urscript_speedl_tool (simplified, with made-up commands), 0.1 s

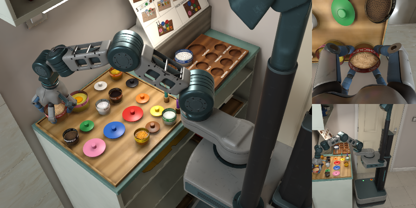R -460 934 907, -19 97 14, -98 -19 -6, 78, tips 0 -48 157, 50 0 157, 0 49 157, -47 0 157. Base. Camera 1838, -5 72 70, 100 7 0

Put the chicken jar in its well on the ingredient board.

speedl(in_tool([-0.079, -0.139, -0.159, 0.00, 0.00, 0.00]), a=5)
rq_move(155)
set_thumb([0.000, 0.000, 0.000])
set_index([0.005, 0.000, 0.010])
set_middle([0.000, 0.000, 0.000])
set_ring([0.000, 0.000, 0.000])
set_base([0.000, 0.000, 0.00])
